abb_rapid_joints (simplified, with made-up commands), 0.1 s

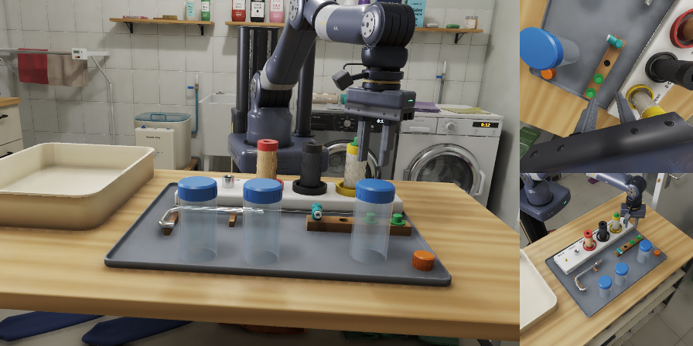R joints -3 59 35 0 87 62, 690 34 139, 0 0 -100, -86 -51 0, 33. Torso joints 513. Camera 1370 -334 318, -93 22 -28, 22 98 3
MoveAbsJ [-3.0,58.8,34.5,-0.1,86.7,62.5], v10, fine, tool0;
g_MoveTo 33.2;
Set_torso [513.4];

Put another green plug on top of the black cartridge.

MoveAbsJ [-2.6,64.3,31.0,-0.1,84.4,62.1], v300, fine, tool0;
